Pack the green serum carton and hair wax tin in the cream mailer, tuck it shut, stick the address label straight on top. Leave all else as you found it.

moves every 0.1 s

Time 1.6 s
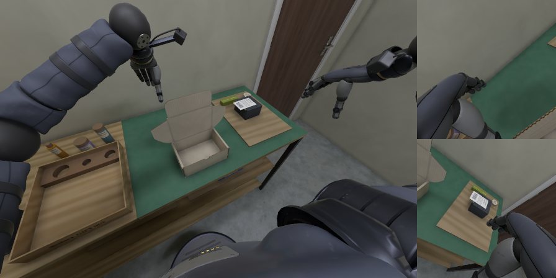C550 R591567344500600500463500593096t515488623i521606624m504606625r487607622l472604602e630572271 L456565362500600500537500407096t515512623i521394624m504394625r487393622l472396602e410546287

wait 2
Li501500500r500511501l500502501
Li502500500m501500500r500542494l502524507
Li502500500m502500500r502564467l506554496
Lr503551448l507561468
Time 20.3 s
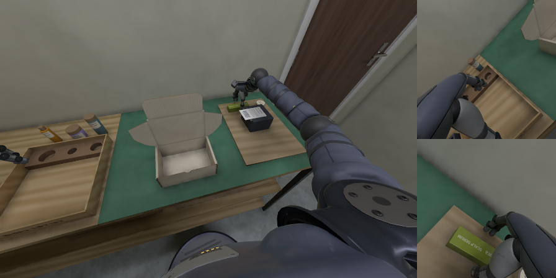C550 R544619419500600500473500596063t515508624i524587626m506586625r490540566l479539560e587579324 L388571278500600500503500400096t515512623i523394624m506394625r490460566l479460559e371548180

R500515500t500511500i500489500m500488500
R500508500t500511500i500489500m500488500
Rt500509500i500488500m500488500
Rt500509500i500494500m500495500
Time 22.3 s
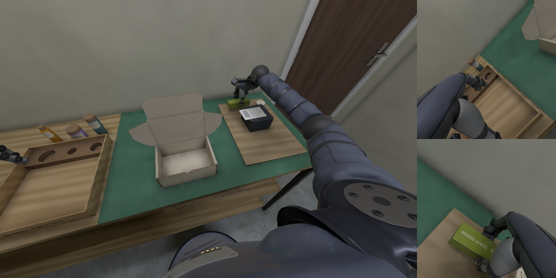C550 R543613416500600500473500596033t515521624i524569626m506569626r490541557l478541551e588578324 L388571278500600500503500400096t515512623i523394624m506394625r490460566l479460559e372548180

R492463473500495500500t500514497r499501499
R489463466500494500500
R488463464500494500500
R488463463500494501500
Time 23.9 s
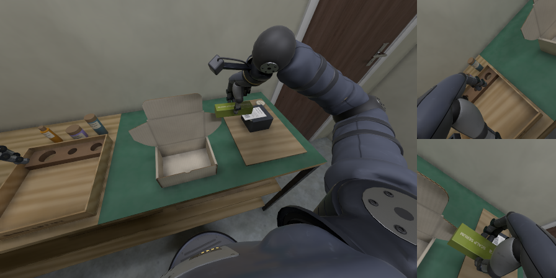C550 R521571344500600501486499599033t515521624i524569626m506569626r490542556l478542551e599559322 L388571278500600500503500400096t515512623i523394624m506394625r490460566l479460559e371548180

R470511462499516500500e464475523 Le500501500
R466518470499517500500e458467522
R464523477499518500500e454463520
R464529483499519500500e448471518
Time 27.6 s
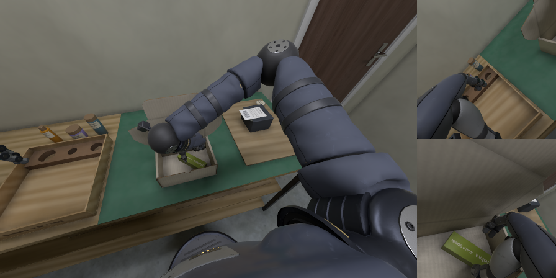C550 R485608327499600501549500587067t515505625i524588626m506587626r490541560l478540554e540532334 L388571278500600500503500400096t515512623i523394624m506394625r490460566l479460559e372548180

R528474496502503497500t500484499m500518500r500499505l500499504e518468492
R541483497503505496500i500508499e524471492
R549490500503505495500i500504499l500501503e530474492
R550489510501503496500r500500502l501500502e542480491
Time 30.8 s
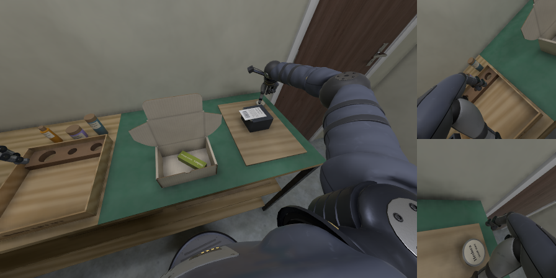C550 R580614428500600500550500587096t515489623i524604625m506605626r490540566l479539560e587548329 L388571278500600500503500400096t515512623i523394624m506394625r490460566l479460559e372548180

hold
R500500500
hold
R500505500t500512501i500492501m500492500
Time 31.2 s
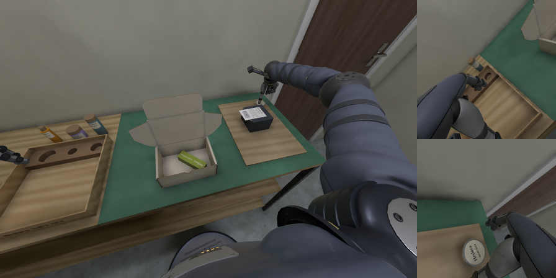C550 R580614428500600500550500587096t515489623i524604625m506605626r490540566l479539560e587548329 L388571278500600500503500400096t515512623i523394624m506394625r490460566l479460559e372548180

R500514499t500515501i500488501m500489500
R499520499t500514501i500490500m500489500
R499522500t499511500m500489500
R499518500t499512500i500494499m500489500e495506503
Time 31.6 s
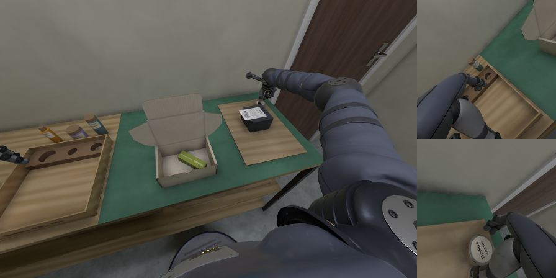C550 R580623428500600500550500587068t515507625i524592626m506590626r490540566l479539560e586552330 L388571278500600500503500400096t515512623i523394624m506394625r490460566l479460559e372548180

R500511500t500512500i500490500m500488500
R500505500t500510500i500489500m500488500
Rt500496500i500489500m500495500
Rt500499499i500501499m500499499
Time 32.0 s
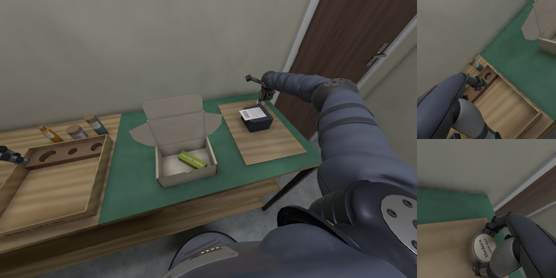C550 R580625428500600500550500587054t515511625i524580626m506581626r490540566l479539560e585553331 L388572278500600500503500400096t515512623i523394624m506394625r490460566l479460559e372548180

Rt501507499i500501500m500497499r500501499l500501499
Rt501516498i500501500m500496499r500500497l500500497
Rt501516498i499496500m500495499l501500497
Rt500515498i499493499m500492498r500500497l501500497
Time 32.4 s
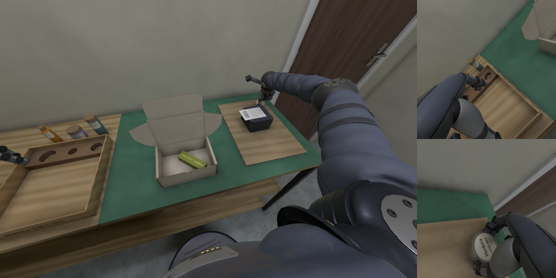C550 R580625428500600500550500587052t515515624i523582626m506582625r490540563l479539556e585553330 L388572278500600500503500400096t515512623i523394624m506394625r490460566l479460559e372548180

Ri499492499m500490498r500500497l501501497
hold
Rr500500497l500500498
Rl500500498
Rr500501497l500500498
hold
R500496500
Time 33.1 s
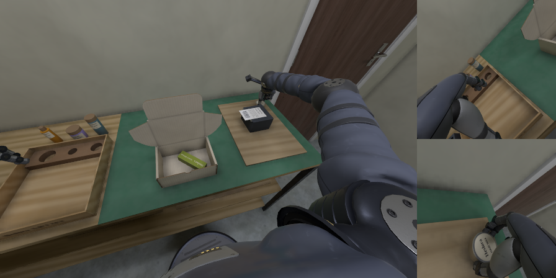C550 R580625428500600500550500587051t515515624i523582625m506581625r490541558l479540552e585553330 L388572278500600500503500400096t515512623i523394624m506394625r490460566l479460559e372548180

R500490500r500501499l500501499
R499481498
R496471495
R491467491500497500500i500494500r499501499l500501499
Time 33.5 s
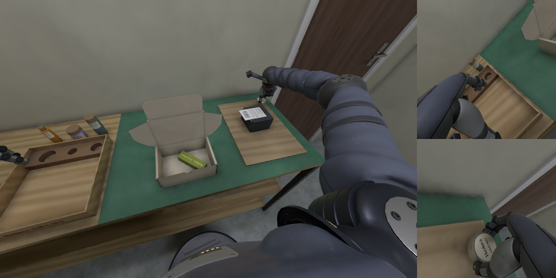C550 R579618427500600500550500587051t515515624i523582625m506581625r490541557l479541552e587549329 L388572278500600500503500400096t515512623i523394624m506394625r490460566l479460559e372548180

R486472487500490500500
R481475482500484500500e522482486
R476472477500482500500
R472469473500481500500
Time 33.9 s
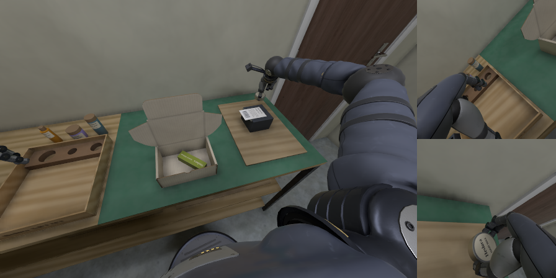C550 R571605419500600501532499595051t515515624i524582626m507581625r490542556l478542551e596541323 L388571278500600500503500400096t515512623i523394624m506394625r490460566l479460559e371548180

R471468472500481500500
R471469473499480500500
R471469473499480501500
R471469473499481501500
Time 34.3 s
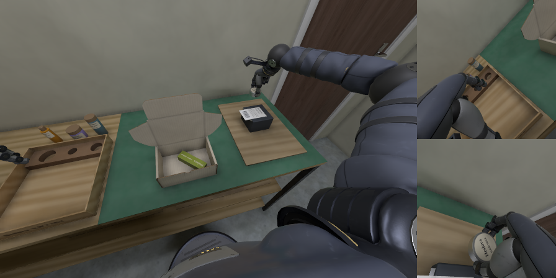C550 R559592408500600501503499600051t515515624i524582626m507581625r490542556l478542551e605538317 L388571278500600500503500400096t515512623i523394624m506394625r490460566l479460559e372548180

R471469473500481500500e509490489
R472469473500480500500
R473471472499480500500
R475474473499481500500
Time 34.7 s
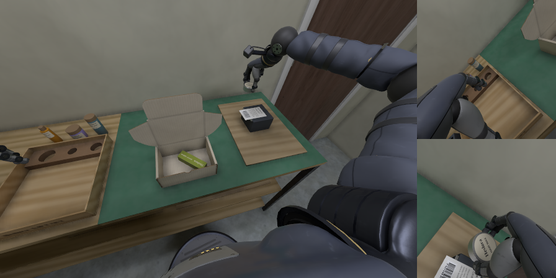C550 R547579396500600501474499597051t515515624i524582626m507581625r490542556l478542551e608534313 L388571278500600500503500400096t515512623i523394624m506394625r490460566l479460559e372548180

R477478473500481500500
R479481473500481501500
R481484472499481501500
R482487466499481500500
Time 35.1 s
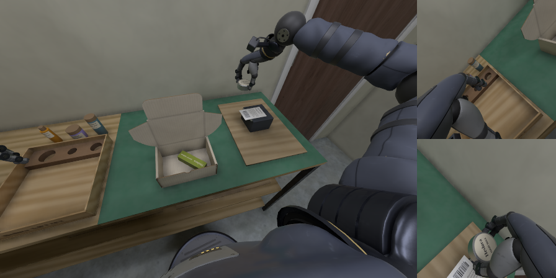C550 R538571384500600501448499586051t515515624i524582626m507581625r490542556l478542551e610534310 L388571278500600500503500400096t515512623i523394624m506394625r490460566l479460559e371548180

R481490458500482500500
R483495451500483500500e511502488
R486501448500482500500
R488508447499482500500
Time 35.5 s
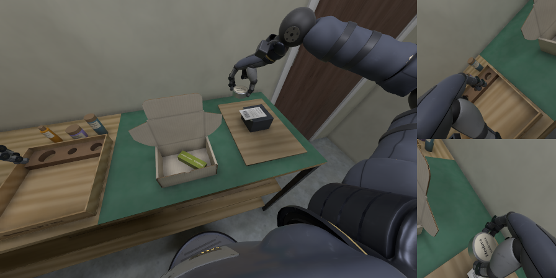C550 R530568364500600501427499569051t515515624i524582626m507581625r490542556l478542551e615536306 L388571278500600500503500400096t515512623i523394624m506394625r490460566l479460559e372548180

R488514449499482500500
R484517452499481500500
R478519455499481500500
R470520460499487500500
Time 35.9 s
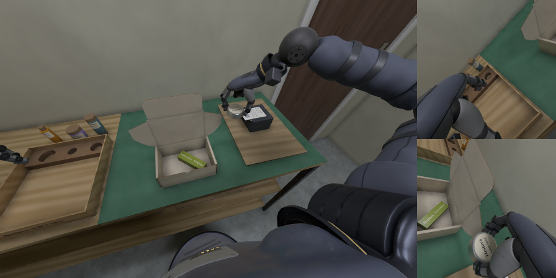C550 R523575343500600501411500546051t515515624i524582626m507581625r490542556l478542551e618540303 L388571278500600500503500400096t515512623i523394624m506394625r490460566l479460559e371548180

R464522465499496500500e488488514
R459522471500502501500
R456521476500504501500
R454522480499504500500
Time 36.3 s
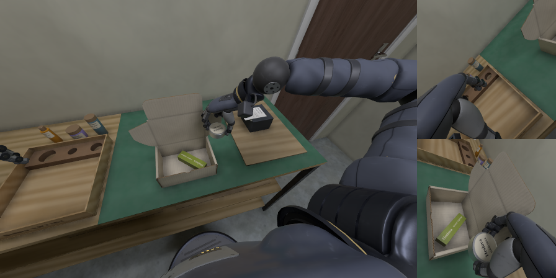C550 R507584330500600501411500545051t515515624i524582626m507581625r490542556l478542551e609534312 L388571278500600500503500400096t515512623i523394624m506394625r490460566l479460559e371548180

R452521483499504500500
R451521485500504501500
R451521485500504501500e441492531
R453520486500504501500e439495526
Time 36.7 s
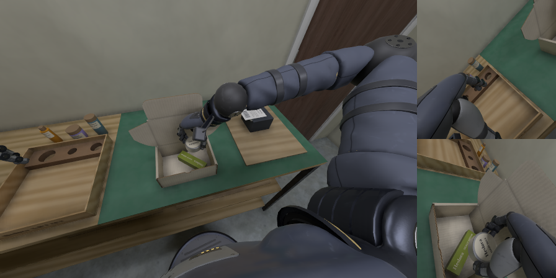C550 R486594323500600500413500550051t515515624i524582626m507581625r490542556l478542551e585529326 L388571278500600500503500400096t515512623i523394624m506394625r490460566l479460559e372548180

R456519487500504500500
R464518489500504500500
R475516492
R487511496
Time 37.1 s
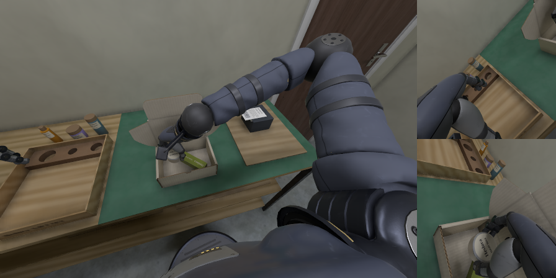C550 R470602318501600500416501554051t515515624i524582626m507581625r490542556l478542551e564531334 L388572278500600500503500400096t515512623i523394624m506394625r490460566l479460559e372548180

R496505499
hold
hold
hold
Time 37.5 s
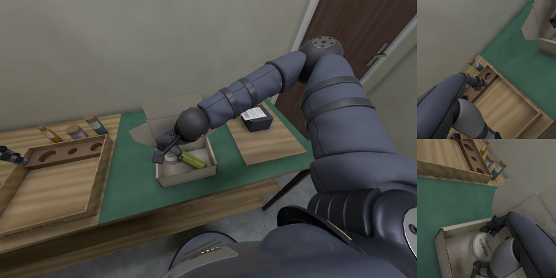C550 R469603318500600500416500554051t515515624i524582626m507581625r490542556l478542551e562532334 L388571278500600500503500400096t515512623i523394624m506394625r490460566l479460559e372548180

R501510500
R501522500
R501531499e495520505
R501534499e493522504
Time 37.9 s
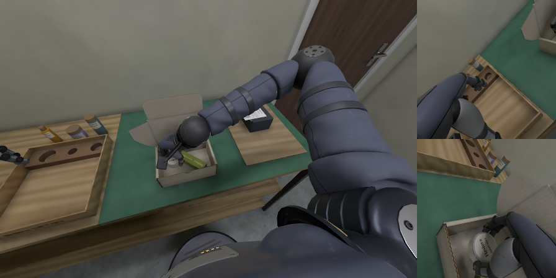C550 R469611318500600500416500554051t515515624i524582626m507581625r490542556l478542551e561537335 L388571278500600500503500400096t515512623i523394624m506394625r490460566l479460559e372548180

R501534499e495522504
R501530499
R500523500501500501500
R500516500
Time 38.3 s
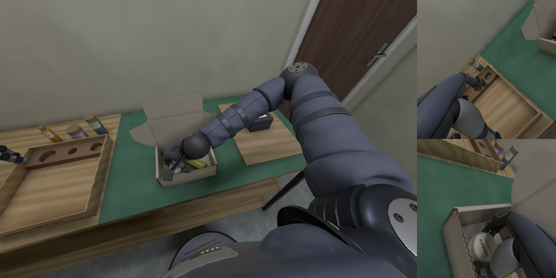C550 R469624317500600500416500554051t515515624i524582626m507581625r490542556l478542551e559546337 L388571278500600500503500400096t515512623i523394624m506394625r490460566l479460559e372548180

R501508500
hold
hold
hold
R500499500t500507500i500497500m500496500
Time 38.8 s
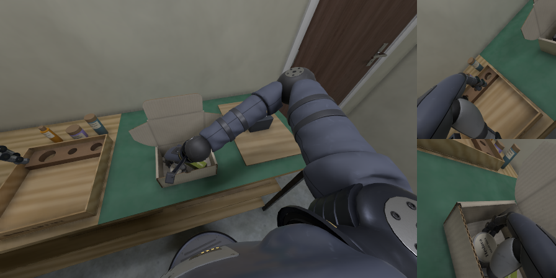C550 R470626317499600501416499554051t515515624i524582626m507581625r490542556l478542551e559548337 L388571278500600500503500400096t515512623i523394624m506394625r490460566l479460559e372548180

R500498500t499500500i500499500m500499500
R500495500t500499500i500502500m500501500
R500490500t500498500i500503500m500503500
R500480500t500497500i500505500m500504500
